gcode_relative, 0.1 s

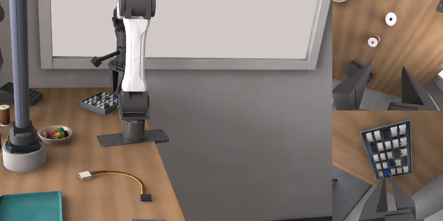R 319 -321 847, 1 0 -100, 79 62 1, 15. L 258 88 921, 2 -1 -100, -3 100 -1, 75. Camera -983 59 1367, 84 -37 -40, -37 -93 7

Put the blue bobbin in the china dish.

T1 G91 G1 X-0.6 Y-0.7 Z-3.1 A0.0 B0.0 C0.0 S15.8
